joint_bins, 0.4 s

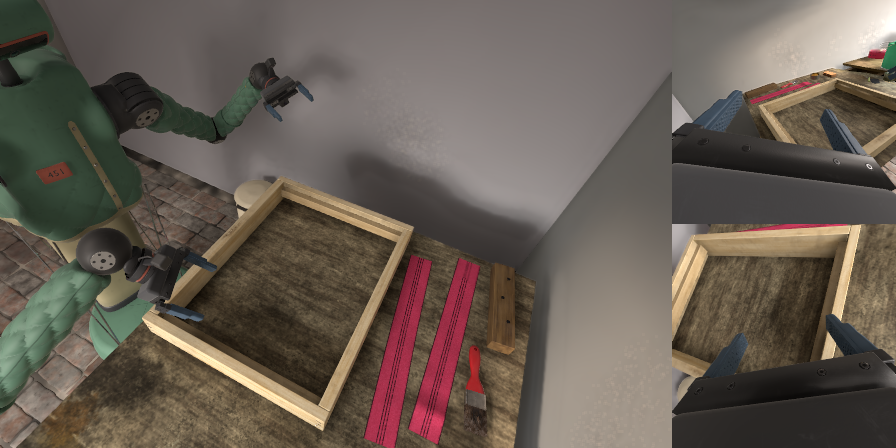R joints 54 33 -47 130 -130 86 39, 680 -7 207, 54 48 -70, 60 -80 -9, 110. L joints -29 40 69 142 -88 52 -29, 439 564 332, 96 -28 -7, -29 -90 -33, 110. Torso joints 617. Camera 1128 -186 890, -37 57 -73, 79 61 7

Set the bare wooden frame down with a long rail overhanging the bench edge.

154 136 91 116 124 144 176 255 128 128 128 128 128 128 128 255 127
